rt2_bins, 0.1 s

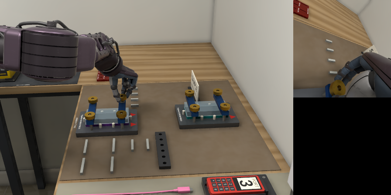R 486 -140 69, -1 0 -100, 87 50 -1, 20, tips 9 21 104, 20 53 106, 5 54 105, -9 36 47, -18 35 42. Base. Camera 190 -968 537, 36 80 -48, 91 -42 -2

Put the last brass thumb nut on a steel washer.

0 128 128 128 129 127 122 237 126 123 129 129 131 129 128 131 129 128 128 128 128 128 128 128 128 128
